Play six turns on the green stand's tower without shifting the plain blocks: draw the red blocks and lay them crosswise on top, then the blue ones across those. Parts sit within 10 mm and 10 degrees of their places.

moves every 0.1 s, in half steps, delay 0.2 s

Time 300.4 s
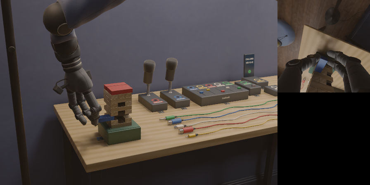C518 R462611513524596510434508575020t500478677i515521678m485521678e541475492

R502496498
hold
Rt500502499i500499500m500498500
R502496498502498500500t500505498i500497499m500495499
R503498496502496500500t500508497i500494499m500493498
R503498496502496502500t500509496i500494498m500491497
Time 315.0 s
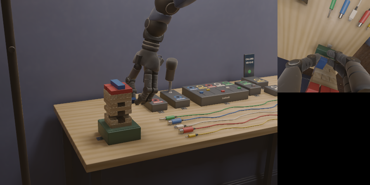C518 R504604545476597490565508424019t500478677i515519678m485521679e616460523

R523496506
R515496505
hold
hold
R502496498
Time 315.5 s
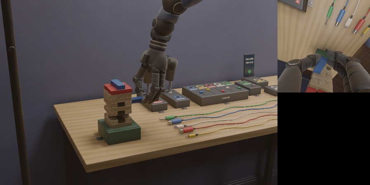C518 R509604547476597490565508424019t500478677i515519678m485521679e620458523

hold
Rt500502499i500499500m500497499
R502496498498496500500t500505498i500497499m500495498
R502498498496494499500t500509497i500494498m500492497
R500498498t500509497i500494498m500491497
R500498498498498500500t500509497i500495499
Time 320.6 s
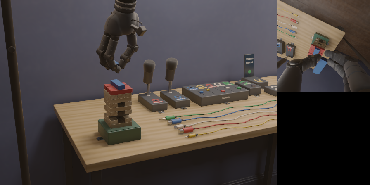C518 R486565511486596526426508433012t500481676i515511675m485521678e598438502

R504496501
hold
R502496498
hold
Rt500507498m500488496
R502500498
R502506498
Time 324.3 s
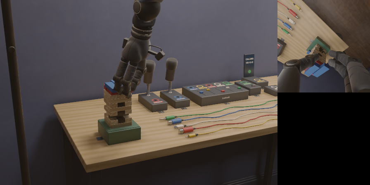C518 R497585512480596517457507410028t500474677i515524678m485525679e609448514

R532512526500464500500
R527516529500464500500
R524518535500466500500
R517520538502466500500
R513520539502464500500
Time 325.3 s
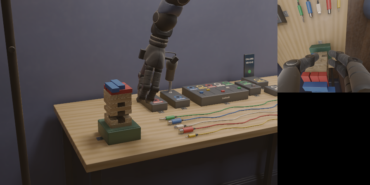C518 R506599533474597500529508404028t500474677i515524678m485525679e622454520

R487522534500464500500
R482524531502464500500
R480524529502468502500
R484516521500474502500
R492508513500484500500
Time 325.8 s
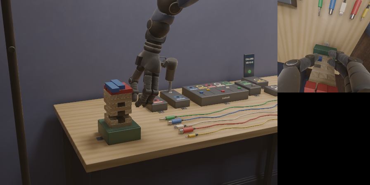C518 R502606541475597492556507417028t500474677i515524678m485525679e615460523

R497502504502492500500
hold
hold
hold
hold
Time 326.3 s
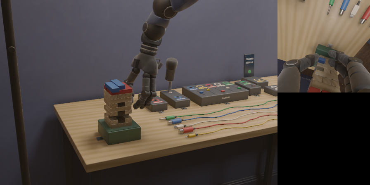C518 R500607543476597490562508422028t500474677i515524678m485525679e612461523

hold
hold
R500496498
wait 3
R501498496
R497502495
R493506495
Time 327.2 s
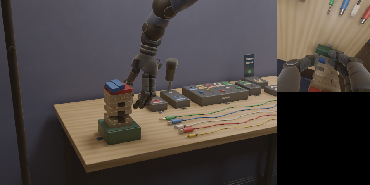C518 R500607543476597490562508422028t500474677i515524678m485525679e612461523

R489508494
R487506493
R489506494t500501500m500498499
R493504495
R495500495m500499500
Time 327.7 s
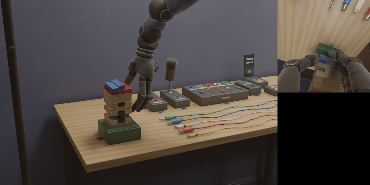C518 R497610542476597490562508422027t500474677i515524678m485525678e609464524

Rm500499500
hold
Ri500499500
Rt500501500
hold
hold
R502496498500502500500m500499500
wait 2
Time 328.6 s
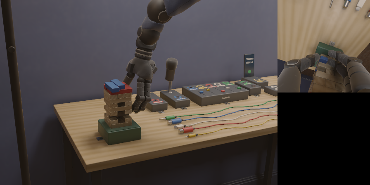C518 R496611542476597491562508422025t500476676i515523678m485523678e608465524

hold
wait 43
R502498498500496500500
R502500498502494500500
Rm500499500
hold
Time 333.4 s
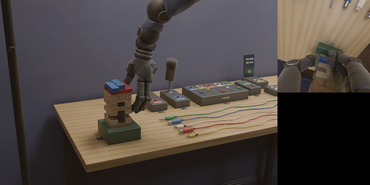C518 R496611542476597491564508423024t500476676i515523678m485523678e608465524

hold
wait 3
Rt500505500i500496500m500495500
hold
Rt500505500i500496500
Rt500501499i500501500m500498499
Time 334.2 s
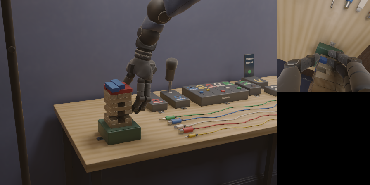C518 R496611542476597491564508423021t500478677i515521678m485521678e608465524

R504498499t500501499i500501500
R510498500
R516496503
R519494506
R523496506
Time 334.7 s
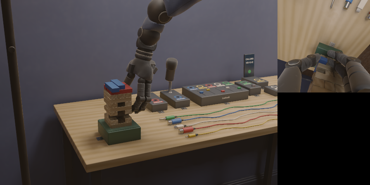C518 R497611542476597491564508423019t500478676i515520678m485520678e609464524

R529496507
R531496510
R530496512
R529496509
R525496507
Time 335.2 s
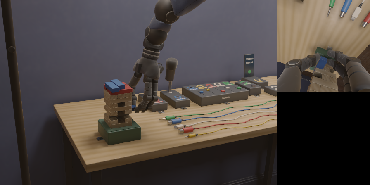C518 R504611545476597491564508423020t500478676i515520678m485521678e614462524

R521496506
R514496503
hold
R502496498
hold
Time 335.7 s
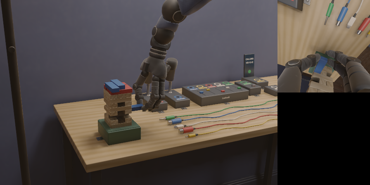C518 R509611547476597491564508423020t500478676i515520678m485521678e617461524

hold
R502496498498496500500t500502500
R502498500496494499500t500504499i500498500m500496499
Rt500505499
R500498498498496500500m500495499
Ri500498500
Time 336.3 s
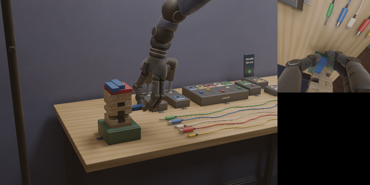C518 R509612547477597488566507425018t500479677i515520678m485521678e616462524

Ri500499499m500494498
hold
hold
R506496499e494504501
R510496502
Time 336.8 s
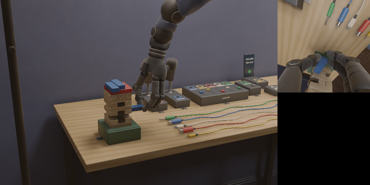C518 R509612547477597487567506426017t500480677i515518677m485521678e616462524

R516496503
R521494506
R529482507500504500500
R536466505500508500500
R527438495500514500500
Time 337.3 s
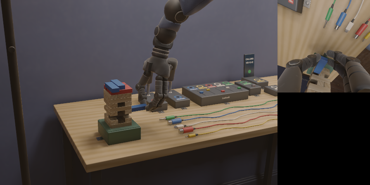C518 R513610549477597488566506425017t500480677i515518677m485521678e619459523

R515412485500522500500
R510398479500528500500
R508394479500528500500t500505498i500499500m500493498e536454468
R506394479500528500500t500506498i500498500e533454467
R503396474498528500500t500507498m500492498e532460469
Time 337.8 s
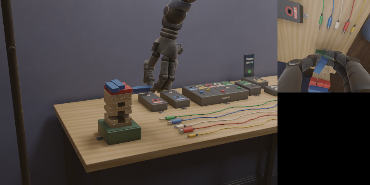C518 R518588545474596493548507413017t500480677i515518677m485521678e631446515

R504410470498530500500t500507497i500497499m500491497e528468473
R501424464500532500500t500508497i500497499m500490497
R498448455500534500500m500489496
R496472446500536500500m500488496e514512511
R492486444500538502500e511530527
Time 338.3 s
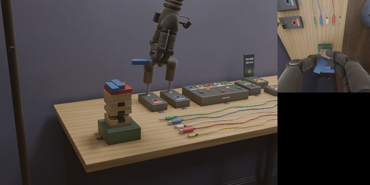C518 R518566537473596501520507402014t500481676i515514676m485521679e640436507

R492492444500536502500e496522520
R490496443500536500500e478508508
R486496444498536500500e467500502
R483498450498536500500
R481498458500538500500
